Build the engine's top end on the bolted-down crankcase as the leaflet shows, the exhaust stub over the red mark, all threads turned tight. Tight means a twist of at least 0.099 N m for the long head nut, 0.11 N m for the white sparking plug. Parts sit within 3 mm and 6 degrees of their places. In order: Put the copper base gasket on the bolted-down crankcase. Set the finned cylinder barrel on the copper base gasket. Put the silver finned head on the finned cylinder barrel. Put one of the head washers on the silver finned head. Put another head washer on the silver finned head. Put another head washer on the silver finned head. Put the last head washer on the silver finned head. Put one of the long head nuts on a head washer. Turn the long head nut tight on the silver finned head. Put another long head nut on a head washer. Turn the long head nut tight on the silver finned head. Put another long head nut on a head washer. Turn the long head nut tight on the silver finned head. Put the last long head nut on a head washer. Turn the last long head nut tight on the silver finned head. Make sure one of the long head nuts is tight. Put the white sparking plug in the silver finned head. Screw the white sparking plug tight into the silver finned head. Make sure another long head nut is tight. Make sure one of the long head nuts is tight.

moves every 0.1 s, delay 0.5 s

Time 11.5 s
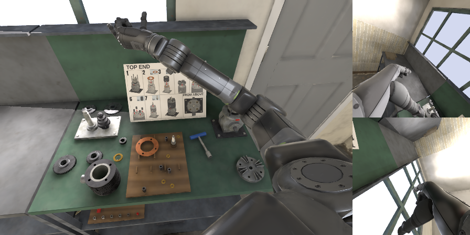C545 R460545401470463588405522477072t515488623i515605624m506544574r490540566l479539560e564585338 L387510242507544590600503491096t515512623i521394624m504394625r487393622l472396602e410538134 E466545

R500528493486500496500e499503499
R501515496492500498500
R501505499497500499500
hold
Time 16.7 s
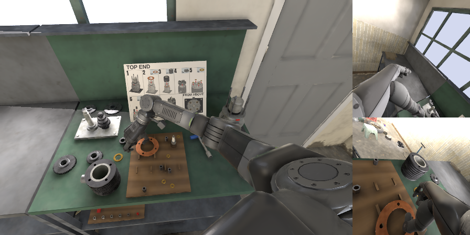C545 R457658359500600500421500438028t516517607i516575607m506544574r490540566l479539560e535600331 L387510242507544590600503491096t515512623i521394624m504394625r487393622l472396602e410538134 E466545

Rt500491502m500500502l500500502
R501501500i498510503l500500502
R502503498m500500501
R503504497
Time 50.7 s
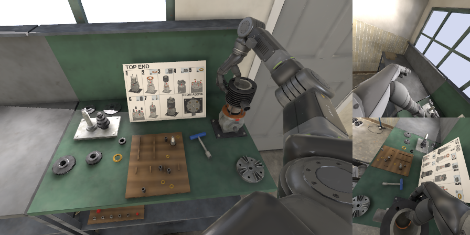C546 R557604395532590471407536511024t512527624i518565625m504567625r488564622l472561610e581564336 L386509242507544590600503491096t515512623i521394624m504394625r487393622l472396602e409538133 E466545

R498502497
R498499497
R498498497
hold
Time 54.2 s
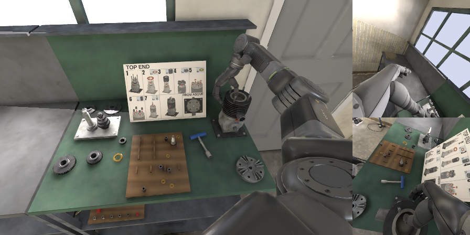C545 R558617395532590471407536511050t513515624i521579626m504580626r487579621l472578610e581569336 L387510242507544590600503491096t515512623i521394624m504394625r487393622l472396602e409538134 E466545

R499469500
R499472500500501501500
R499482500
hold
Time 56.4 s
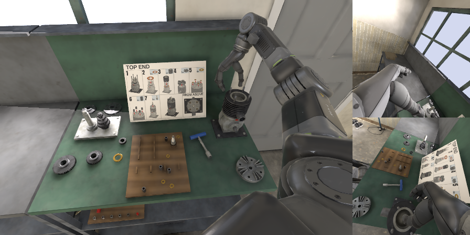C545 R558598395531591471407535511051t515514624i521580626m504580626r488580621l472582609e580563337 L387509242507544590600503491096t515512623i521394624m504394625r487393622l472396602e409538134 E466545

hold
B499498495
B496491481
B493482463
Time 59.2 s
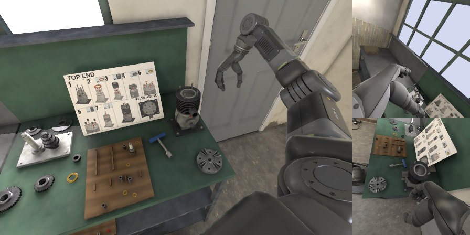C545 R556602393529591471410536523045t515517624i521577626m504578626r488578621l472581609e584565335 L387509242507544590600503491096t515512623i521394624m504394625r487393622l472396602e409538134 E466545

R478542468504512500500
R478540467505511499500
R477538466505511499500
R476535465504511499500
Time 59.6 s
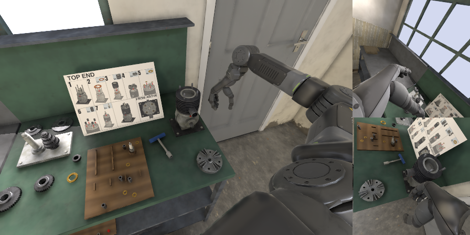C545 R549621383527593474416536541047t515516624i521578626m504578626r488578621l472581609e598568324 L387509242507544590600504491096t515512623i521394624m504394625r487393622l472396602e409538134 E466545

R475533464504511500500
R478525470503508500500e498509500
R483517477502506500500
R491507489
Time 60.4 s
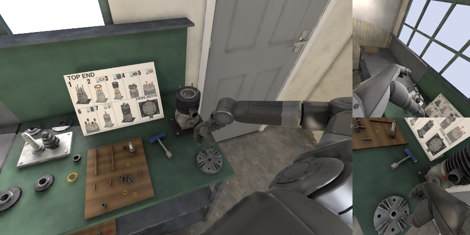C545 R531651356521595478433531567047t515516624i521578626m504578626r488578621l472581609e604570318 L387509242507544590600503491096t515512623i521394624m504394625r487393622l472396602e409538134 E466545

hold
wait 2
R500500501
hold
R500500501
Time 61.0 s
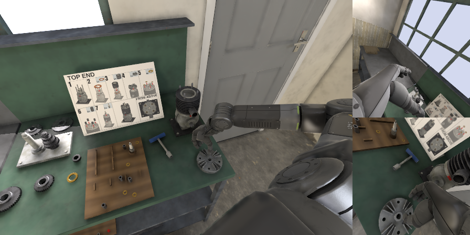C545 R530652354520595478434530569047t515516624i521578626m504578626r488578621l472581609e603571318 L387509242507544590600503491096t515512623i521394624m504394625r487393622l472396602e409538134 E466545

R500500501
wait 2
R499508501
R500516501
R500518500
R500515501
R499512501
R499509501
R499504501501501499500
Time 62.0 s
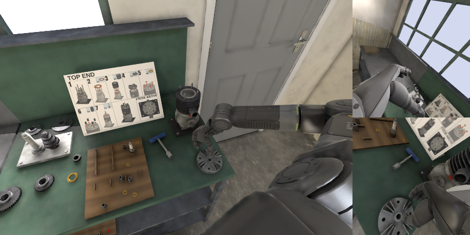C545 R530654354521595478434530569047t515516624i521578626m504578626r488578621l472581609e603571318 L387509242507544590600503491096t515512623i521394624m504394625r487393622l472396602e409538134 E466545

hold
R499500500500500500500
hold
hold
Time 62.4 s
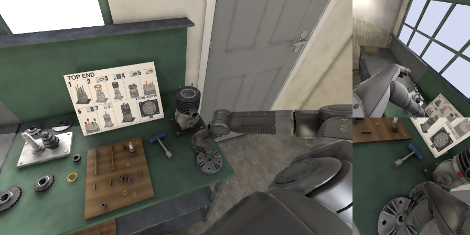C545 R530660354520595478434530569047t515516624i521578626m504578626r488578621l472581609e602575318 L387509242507544590600503491096t515512623i521394624m504394625r487393622l472396602e409538134 E466545

Rt500505500i500494500m500495500r500495500l500496500
hold
Ri500494500m500494500r500495500l500496500
Rt500504500i500494500m500494500r500495500l500496500
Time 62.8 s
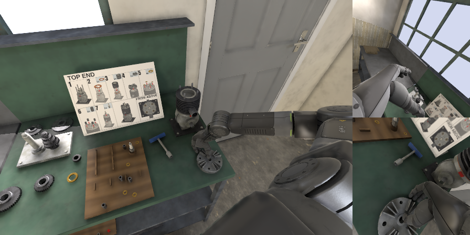C545 R530661354521595478435530570047t515516624i521578626m504578626r488578621l472581609e602576318 L387509242507544590600503491096t515512623i521394624m504394625r487393622l472396602e409538134 E466545

Rt500504500i500494500m500494500r500495500l500496500
Rt500504500i500498500m500494500r500495500l500496500
Rt500501500m500499499r500495500l500495500
Rt501510498i500492498m500497498r500493500l500491500
Rt502520495i500487497m500494498
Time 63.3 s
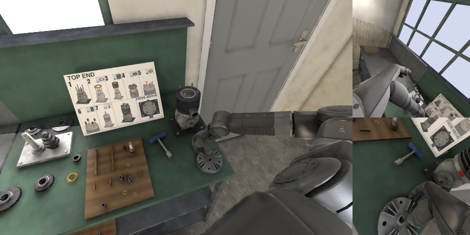C545 R530661354521595478435530570037t515520624i521572626m504573626r488573622l472577609e602576318 L387509242507544590600503491096t515512623i521394624m504394625r487393622l472396602e409538134 E466545

Rt502525493i499485496m500493498
Ri499485496
Rt502527491i499482494m501491497l501499500
hold
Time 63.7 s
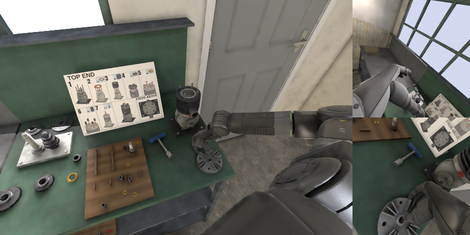C545 R530661354521595478435530570032t515522625i521569626m504568626r488568622l472572609e602576318 L387509242507544590600503491096t515512623i521394624m504394625r487393622l472396602e409538134 E466545

Rt502528491i500481494m501490497r500498500l500498500
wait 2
Rr500496499
R500499500
R500492500
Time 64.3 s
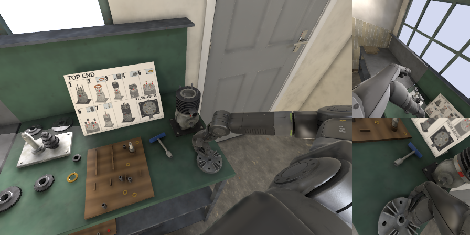C545 R530661354521595478435530570028t515524624i522568626m504568625r488561622l472562609e602576318 L387509242507544590600503491096t515512623i521394624m504394625r487393622l472396602e409538134 E466545

R500483501
R499477502
R498476502t502529490r500499499
R499484501
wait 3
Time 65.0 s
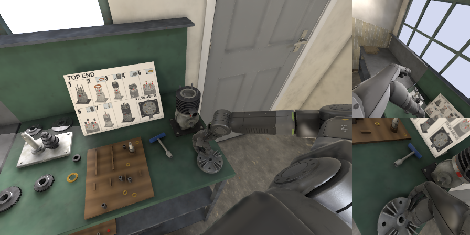C545 R530658353521595478435530570028t515524624i522567626m504568626r488559621l472562609e602574318 L387509242507544590600503491096t515512623i521394624m504394625r487393622l472396602e409538134 E466545

R485492497499501499500
R471483493499502499500
R461472492500503499500
R461464494500504499500
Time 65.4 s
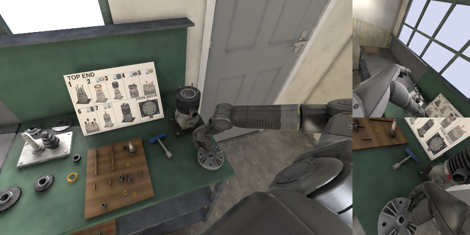C545 R530652354521596479435530570028t515524624i522567626m504568626r487559621l472562609e604571318 L387509242507544590600503491096t515512623i521394624m504394625r487393622l472396602e409538134 E466545

R463457497499504500500
R468452500499503500500
R473449503499503499500
R476448505500503499500
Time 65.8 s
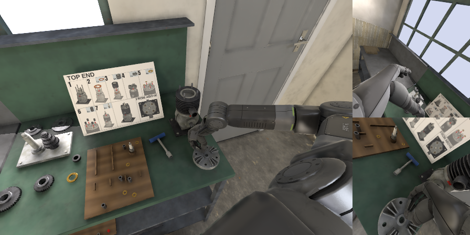C545 R523648352520595478436530571028t515524624i522567626m504568626r487560621l472562609e601574319 L387509242507544590600504491096t515512623i521394624m504394625r487393622l472396602e409538134 E466545

R479448507499503499500
R481447509499503499500e472492520
R483447511499503499500
R485446513500503500500
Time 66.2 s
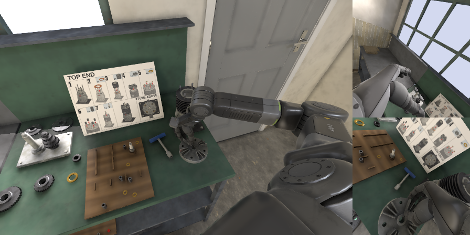C545 R511633351519595477440530574028t515524624i522567626m504568626r487560621l472562609e593579325 L387509242507544590600503491096t515512623i521394624m504394625r487393622l472396602e409538134 E466545

R488447516500503500500e475479518
R490447519499503499500e482467517
R493448523499503499500e484458515
R495450527500503499500e487460511
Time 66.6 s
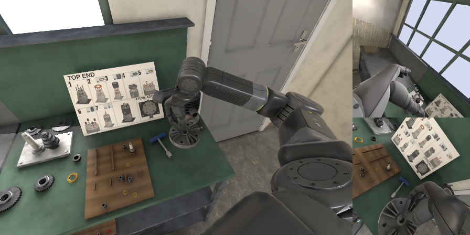C545 R501610354519595476444530577028t515524624i522567626m504568626r487560621l472562609e582579333 L387510242507544590600503491096t515512623i521394624m504394625r487393622l472396602e409538134 E466545

R499455534500503500500e487463508
R502461540500503500500e489471505
R507475547500503500500
R511491550500502500500
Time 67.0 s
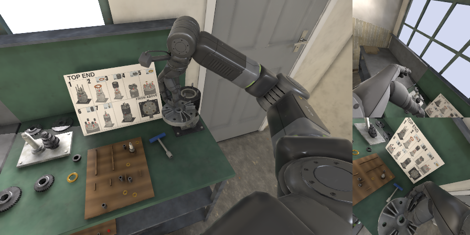C545 R496588360518595475447531579028t515524624i522567626m504568626r487560621l472562609e572570340 L387510242507544590600503491096t515512623i521394624m504394625r487393622l472396602e409538134 E466545

R515509551500502500500
R516522548500502499500t504528490i498481494m500489496r501498500
R516532542500502499500
R515537538500503500500
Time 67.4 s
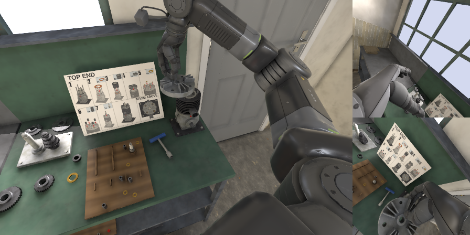C545 R496571375517595474451531581028t515524624i522567626m504568626r487560621l472562609e567555344 L387510242507544590600503491096t515512623i521394624m504394625r487393622l472396602e409538134 E466545

R515540535501503500500
R514541531
R511536524501501499500
R508526517500501499500t500528490
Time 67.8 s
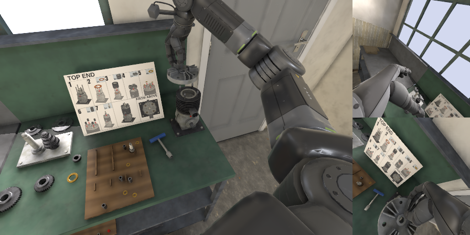C545 R502576394517595473453532583028t516525624i522568626m504568626r488559621l472562609e563554344 L387510242507544590600503491096t515512623i521394624m504394625r487393622l472396602e409538134 E466545

R504513508500501500500
hold
hold
hold
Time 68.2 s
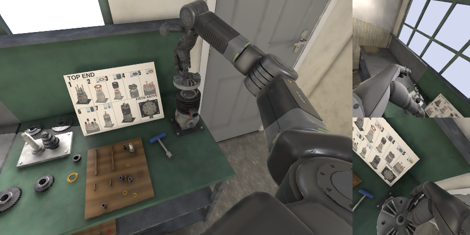C545 R508593408516595473456531584028t517525624i521568626m504568626r488559621l472562609e561559344 L387510242507544590600503491096t515512623i521394624m504394625r487393622l472396602e409538134 E466545

hold
hold
hold
R499497499
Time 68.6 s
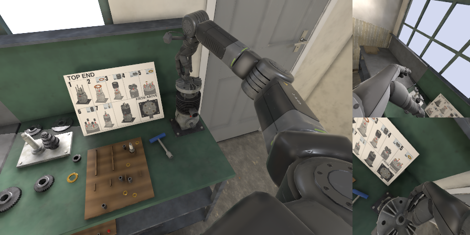C545 R510598412516595473457531585028t517525624i521568626m504568626r488559621l472562609e560561344 L387510242507544590600503491096t515512623i521394624m504394625r487393622l472396602e409538134 E466545

hold
Rt499528490
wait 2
R501498499500499500500
R501499499500497500500
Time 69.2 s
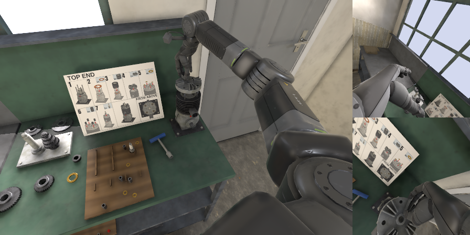C545 R509598411516595473457531585028t517525624i521568626m504568626r488559621l472562609e560562344 L387510242507544590600503491096t515512623i521394624m504394625r487393622l472396602e409538134 E466545

R502501499500497500500
R501502499
R500503499
R499504499
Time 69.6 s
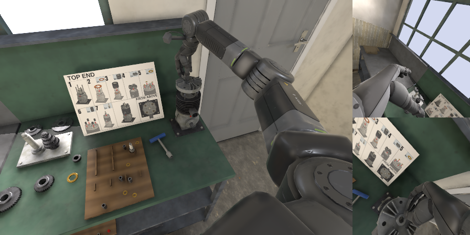C545 R509598411516595474457531585028t515525624i521568626m504568626r488559622l472562609e560561344 L387510242507544590600503491096t515512623i521394624m504394625r487393622l472396602e409538134 E466545

R499504500
R500504500
R500503499
R500503499
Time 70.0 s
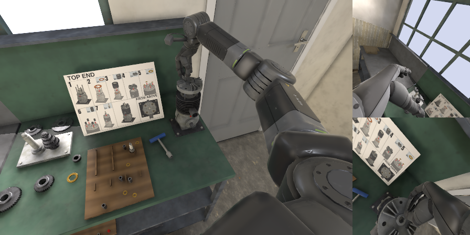C545 R510599411516595475454530584028t515525624i521568626m504568626r488559622l472562609e561562344 L387510242507544590600503491096t515512623i521394624m504394625r487393622l472396602e409538134 E466545

R500503500
R500504500
R500504499
R500504499
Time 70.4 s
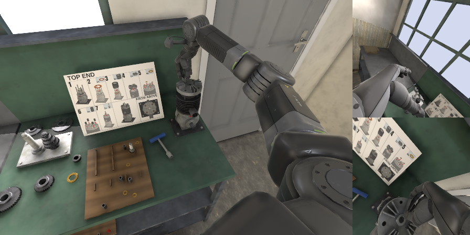C545 R510602411516595475454530584028t515525624i521568626m504568626r488559622l472562609e561563344 L387510242507544590600503491096t515512623i521394624m504394625r487393622l472396602e409538134 E466545

R500503499
R500503500
R500503500
R500504500
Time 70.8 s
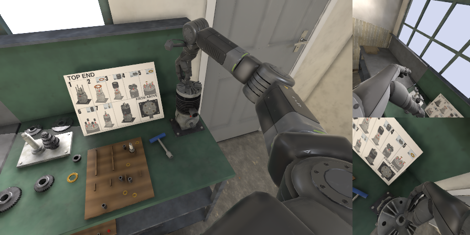C545 R510604411516595475454530584028t515525624i521568626m504568626r488559622l472562609e562564344 L387510242507544590600503491096t515512623i521394624m504394625r487393622l472396602e409538134 E466545

R500504499
R500504499
R500502499
R500498500
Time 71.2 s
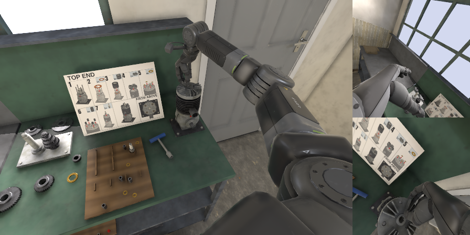C545 R510607411516595475454530584028t515525624i521568626m504568626r488559622l472562609e562565344 L387510242507544590600503491096t515512623i521394624m504394625r487393622l472396602e409538134 E466545

hold
R500498500
hold
hold
